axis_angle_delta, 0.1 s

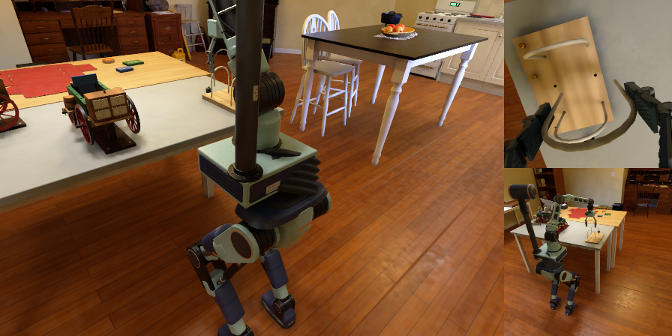R 502 -219 985, -3 0 -100, -3 100 0, 102. Base. Camera -563 545 1320, 63 -56 -54, -65 -76 3

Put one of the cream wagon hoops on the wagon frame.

position: 0.4 4.4 2.7; rotation: 0.31 0.95 0.04 0.2; gripper: 9.2
base: 0.0 0.0 0.0
